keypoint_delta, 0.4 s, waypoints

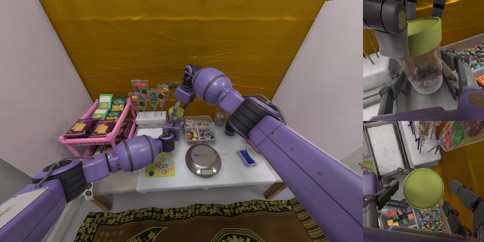R -27 413 597, -32 94 14, 39 0 92, 109. L -34 498 584, 12 34 93, 99 0 -13, 80. Camera 974, 0 64 77, 100 0 0

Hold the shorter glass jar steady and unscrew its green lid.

R493499491482499540545499501 L501500500488500501509500497
